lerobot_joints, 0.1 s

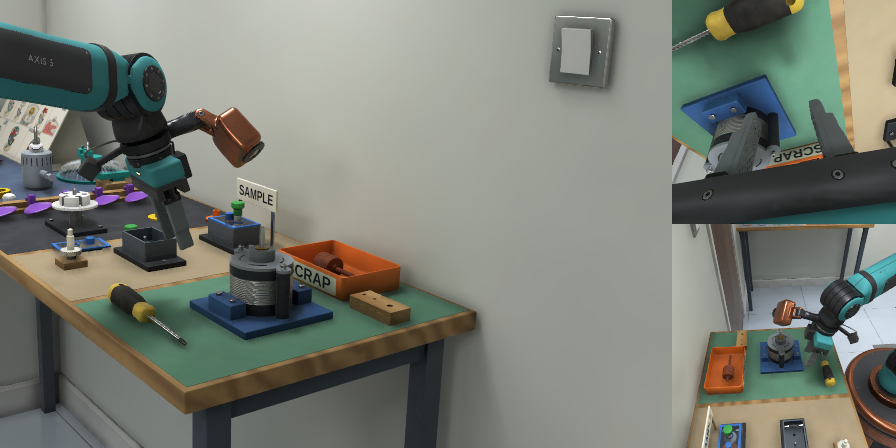R joints -6 -9 111 -11 64 37, 620 16 106, 27 -14 -95, 46 89 0, 50. Camera -278 -803 442, 83 51 -25, 53 -85 4
{"j1.pos": -6.3, "j2.pos": -9.5, "j3.pos": 110.6, "j4.pos": -11.4, "j5.pos": 64.1, "j6.pos": 37.1, "grip.pos": 45}

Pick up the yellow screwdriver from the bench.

{"j1.pos": -12.6, "j2.pos": -9.2, "j3.pos": 111.8, "j4.pos": -22.3, "j5.pos": 69.2, "j6.pos": 72.5, "grip.pos": 46}
